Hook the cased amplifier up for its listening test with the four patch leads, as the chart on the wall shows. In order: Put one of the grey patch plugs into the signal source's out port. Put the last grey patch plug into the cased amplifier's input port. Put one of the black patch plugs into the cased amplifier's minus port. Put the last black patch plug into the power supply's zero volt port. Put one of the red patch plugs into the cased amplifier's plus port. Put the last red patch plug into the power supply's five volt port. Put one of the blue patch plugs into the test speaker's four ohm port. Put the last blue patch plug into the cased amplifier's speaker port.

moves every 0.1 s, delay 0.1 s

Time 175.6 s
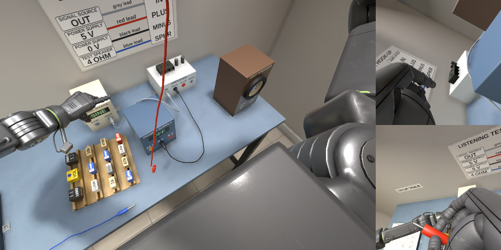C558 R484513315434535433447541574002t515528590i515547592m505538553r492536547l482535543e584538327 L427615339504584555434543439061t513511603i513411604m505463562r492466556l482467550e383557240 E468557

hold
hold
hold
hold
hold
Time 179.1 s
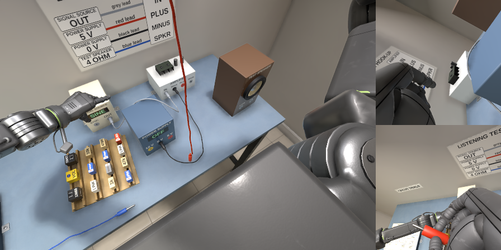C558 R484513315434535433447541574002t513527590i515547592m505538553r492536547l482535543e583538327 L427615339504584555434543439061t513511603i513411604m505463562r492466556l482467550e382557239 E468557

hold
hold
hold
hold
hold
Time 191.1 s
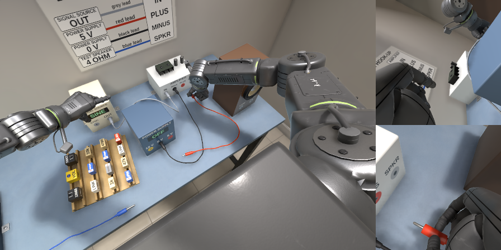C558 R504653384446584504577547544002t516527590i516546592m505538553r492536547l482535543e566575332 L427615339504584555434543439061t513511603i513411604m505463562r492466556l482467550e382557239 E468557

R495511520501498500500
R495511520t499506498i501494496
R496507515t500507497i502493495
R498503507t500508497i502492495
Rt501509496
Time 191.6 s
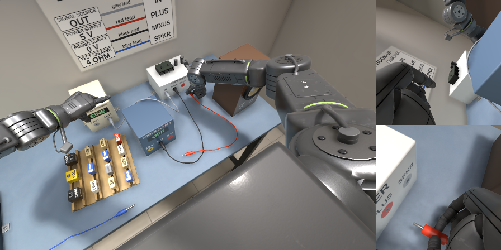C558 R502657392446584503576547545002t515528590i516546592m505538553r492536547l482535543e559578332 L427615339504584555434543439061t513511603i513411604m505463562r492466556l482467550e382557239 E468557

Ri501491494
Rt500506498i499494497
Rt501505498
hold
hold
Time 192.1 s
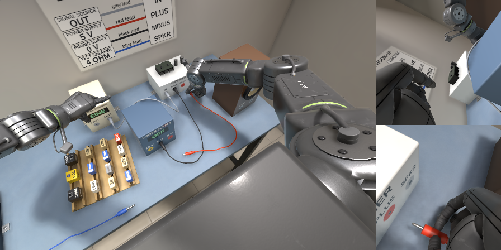C558 R502657392446584504576547546002t515528590i516547592m505538553r492536547l482535543e559578333 L427615339504584555434543439061t513511603i513411604m505463562r492466556l482467550e382557239 E468557

hold
R499499500
R497499503
R494499507499501500500
R492499509498502499500
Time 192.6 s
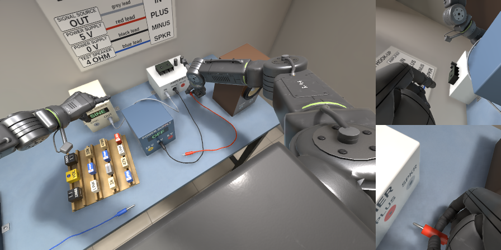C558 R502657393446584504576547545002t515528590i515547592m505538553r492536547l482535543e557578333 L427615339504584555434543439061t513511603i513411604m505463562r492466556l482467550e382557239 E468557

R491499510
R491499510499502499500
R493499509499501499500
R494499507
R496498504
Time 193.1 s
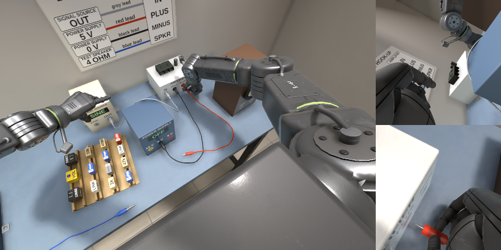C558 R498657397447585503577547542002t515528590i515547592m505538553r492536547l482535543e549579334 L427615339504584555434543439061t513511603i513411604m505463562r492466556l482467550e382558239 E468557

R498498502
hold
R500499500
hold
hold
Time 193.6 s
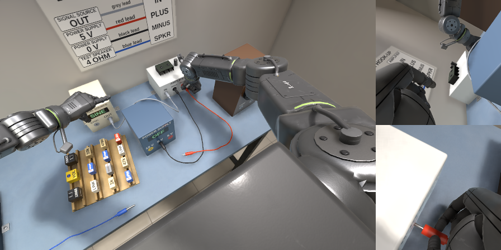C558 R497657399447585502577547542002t515527590i515547592m505538553r492536547l482535543e548579334 L427615339504584555434543439061t513511603i513411604m505463562r492466556l482467550e382558239 E468557

hold
R499499499
R499499500
R498499501
R499499502
Rt501507498i502493496
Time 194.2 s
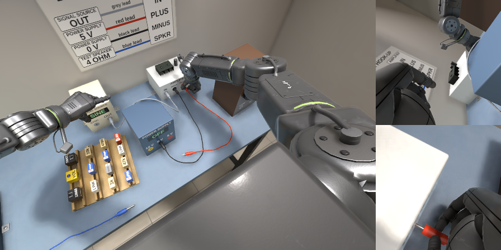C558 R497657399447585502577547543002t514528590i515547592m505538553r492536547l482535543e547579334 L427615339504584555434543439061t513511603i513411604m505463562r492466556l482467550e382558239 E468557

R499499501t501508497i502492495
Rt501509496i501491494
Rt502510496i501490493
Rt503511495i502489492
Ri503488492
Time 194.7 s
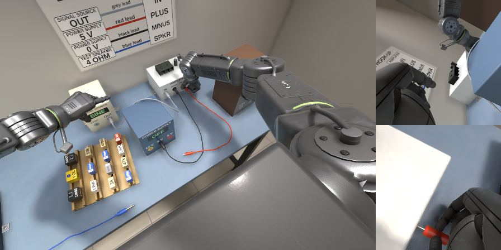C558 R497657400447585503577547543002t513528590i515547592m505538553r492536547l482535543e546580334 L427615339504584555434543439061t513511603i513411604m505463562r492466556l482467550e382557239 E468557

hold
hold
Rt503516492i504484489
Rt503518490i504483487
R499499500t503519490i504482487
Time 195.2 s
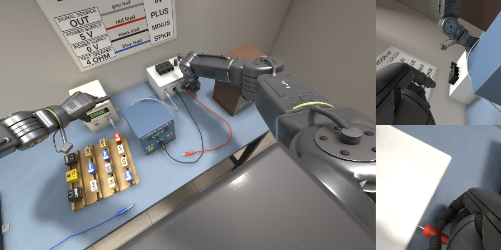C558 R497657400447585503577547543001t514528590i515547592m505538553r492536547l482535543e546579334 L427615339504584555434543439061t513511603i513411604m505463562r492466556l482467550e382557239 E468557

R498499501
R497499503i504482486
R495499505
R493499506
R492499507
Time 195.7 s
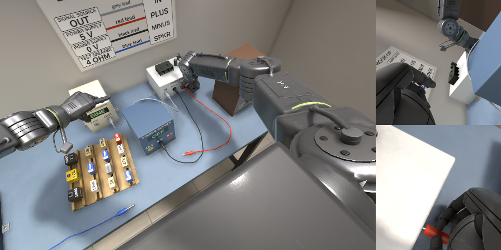C558 R495657401447585502578547542000t512529590i516547592m505538553r492536547l482535543e543580334 L427615339504583555434543439061t513511603i513411604m505463562r492466556l482467550e382558240 E468557

R492499507
R493499506
hold
hold
hold
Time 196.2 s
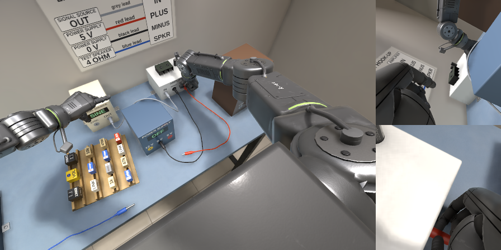C558 R494657403447585503578547542000t511529590i515547592m505538553r492536547l482535543e539580335 L427615339504583555434543439061t513511603i513411604m505463562r492466556l482467550e381557241 E468557

hold
R497499500t503509495i502490494
R499499497t501500500i500499500
R499499496t500499500i500501500
Rt500498500i500501500
Rt500497500i500501500
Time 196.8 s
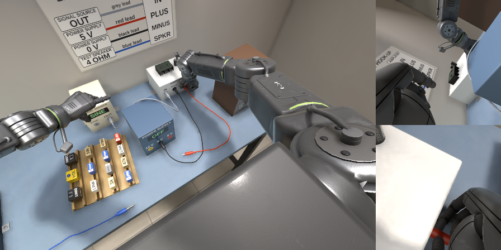C558 R495657402447585503578547542002t511528590i515549593m505538553r492536547l482535543e542580334 L427615339504584555434543439061t513511603i513411604m505463562r492466556l482467550e382557239 E468557

Rt500497501i499502500
Rt501495500i499506499m500499503r500499503l500499503
R501498497t502498501i499506499m500499506
R504494496t503499500m500499506r500499506l501498503
R509487494i500501500m500500505r500499504l501499504e516491503
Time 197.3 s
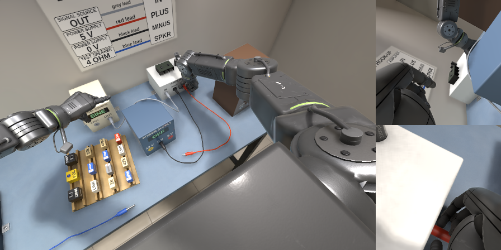C558 R495657401447585503577547543009t512524590i514556592m505536557r492535550l482534545e543580334 L427615339504584555434543439061t513511603i513411604m505463562r492466556l482467550e382558239 E468557

R514478491t502500500i500499500m500500504r500500503e526486504
R518472489r500500502l500500503e533483503
R517473489i500499500e530485501
R514478490r500500501
R509486494r500500501
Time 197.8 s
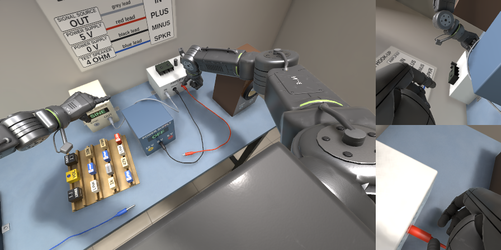C558 R500649398447585503578547543009t514524590i514555592m505536562r492534554l482533549e554575335 L427615339504584555434543439061t513511603i513411604m505463562r492466556l482467550e382558239 E468557

hold
Rr500499501
hold
hold
hold
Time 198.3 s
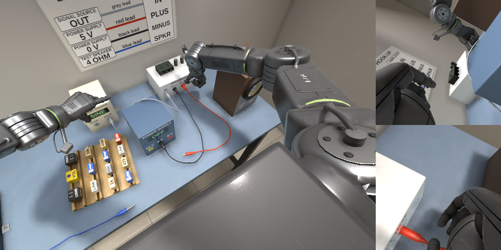C558 R502646397447585503577547542009t514524590i514555592m505536562r492534556l482533550e558573335 L427615339504584555434543439061t513511603i513411604m505463562r492466556l482467550e382558239 E468557

hold
R501499493501498500500t500497500i500503500
R501500486503494500500
R503501474505488500500i500502500
R504502463508483500500
R506504451510477499500
R506505442512473499500
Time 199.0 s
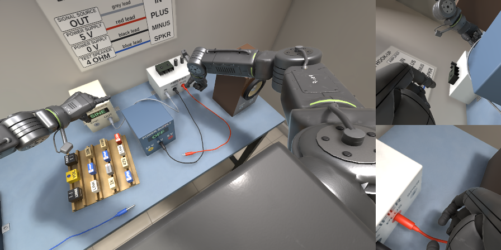C558 R503647390447585501572544553013t514521590i514558592m505536562r492534556l482533550e565572333 L427615339504584555434543439061t513511603i513411604m505463562r492466556l482467550e382558239 E468557

R506505435512469499500
R506505432513468500500e538493482
R506505431513467500500
R506506430513467500500
R506506430513467500500
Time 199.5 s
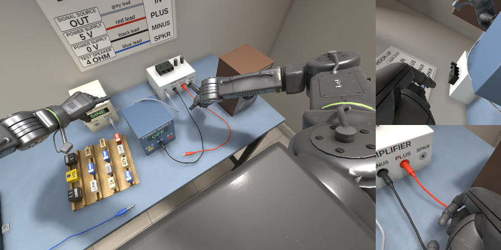C558 R505649365450586495543530585013t514521590i514558592m505536562r492534556l482533550e581570326 L427615339504584555434543439061t513511603i513411604m505463562r492466556l482467550e382557239 E468557

R506506431513467500500
R506505432513467500500
R506505434513468500500
R505504440512472500500
R504504448510476500500
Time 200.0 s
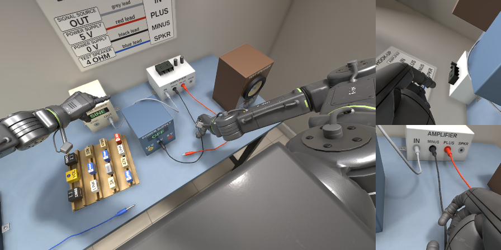C558 R508652333455589489493509599013t514521590i514558592m505536562r492534556l482533550e593570317 L427615339504584555434543439061t513511603i513411604m505463562r492466556l482467550e382557239 E468557

R503503461508482500500e505501495
R503502472505487500500
R501501484503492500500
hold
hold
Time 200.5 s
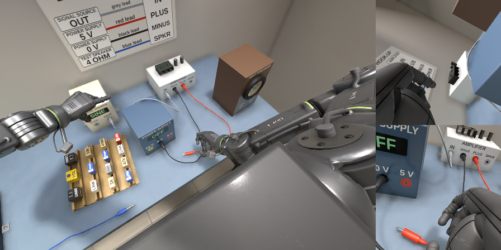C558 R509653320458590488471500596013t514521590i514558592m505536562r492534556l482533550e594570315 L427615339504584555434543439061t513511603i513411604m505463562r492466556l482467550e382557240 E468557

R500499499
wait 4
R500500500
hold
hold
hold
R497502500500501500500
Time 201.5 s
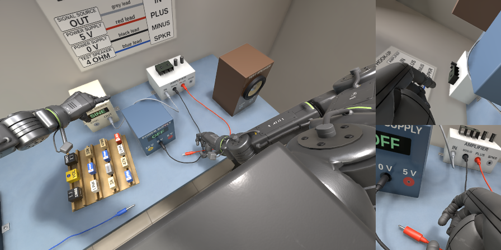C558 R509653320458590487471500596013t514521590i514558592m505536562r492534556l482533550e594570315 L427615339504584555434543439061t513511603i513411604m505463562r492466556l482467550e382557240 E468557

R493506500500502500500
R486512501500504500500
R481517502500506500500
R480521502500506500500
R482522501500505500500
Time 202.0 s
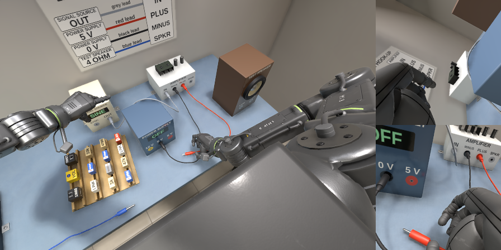C558 R504658321457590490476500597013t514521590i514558592m505536562r492534556l482533550e589577317 L427615339504584555434543439061t513511603i513411604m505463562r492466556l482467550e382557240 E468557

R488520500
R493517500501502500500
R498513500
R500509499
hold
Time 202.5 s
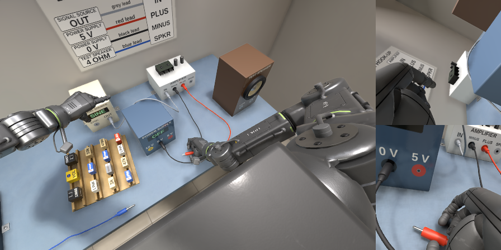C558 R500665322457590491479500598013t514521590i514558592m505536562r492534556l482533550e584583317 L427615339504584555434543439061t513511603i513411604m505463562r492466556l482467550e382557239 E468557

hold
R500500499
hold
hold
R500500499499501499500t500505500i500495500
R499501498
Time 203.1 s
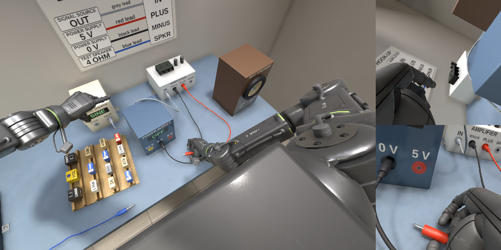C558 R500666321457590491479499598013t514521590i514558592m505536562r492534556l482533550e584584317 L427615339504584555434543439061t513511603i513411604m505463562r492466556l482467550e382557240 E468557

Ri500495500
Ri501495500
Rt500501500i501495500
Rt500502500i501495500
Rt500503500i500495500
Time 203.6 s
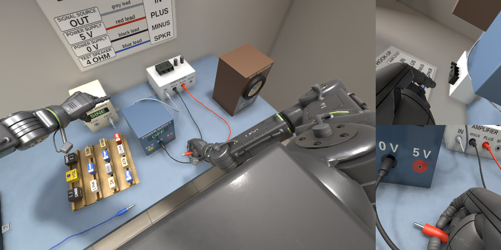C558 R500667321457590491480501598004t514526591i515549592m505536562r492534556l482533550e583584317 L427615339504584555434543439061t513511603i513411604m505463562r492466556l482467550e382557240 E468557

Rt500500499i500498499
Rt501504497i501495496m500500498r500500498l500500499
Rt501509495i502491494m500500497l500500498
Rt501510495i502491494r500500497l501500498
Rt501511495i502490495m500500497l501500498
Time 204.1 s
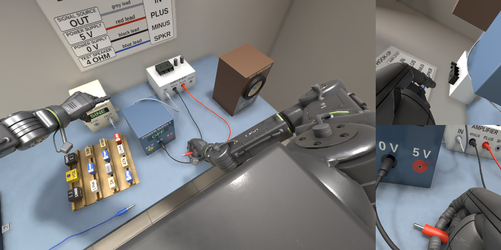C558 R500667321457590491480501598001t515528589i516547591m505536560r492534554l482533548e583585317 L427615339504584555434543439061t513511603i513411604m505463562r492466556l482467550e382557239 E468557

Rt501510496r500500498l501501498
Rm500500497r500500498l500500498
Rr500500498l500500498
hold
Rm500500498r500500498l500500498
hold
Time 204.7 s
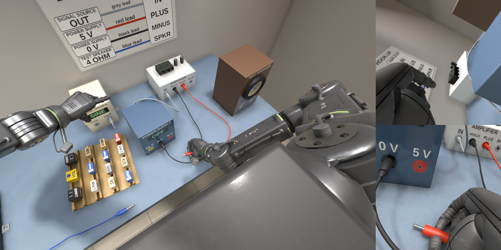C558 R500667321457590491480501598001t514528590i516546591m506536555r492533550l482533544e583584317 L427615339504584555434543439061t513511603i513411604m505463562r492466556l482467550e382557240 E468557

R501498499 L503500501500500502500
R501495499m500501498r499501499l500501499e499496503 L507500506500501505500
R500492499499501500500 L514501515500503511500
R500489499498503501500 L522502525500504518500
R500488498495506502500 L529504533499505524500
R499486498491510504500r500501499l500501499 L534504539499506529500
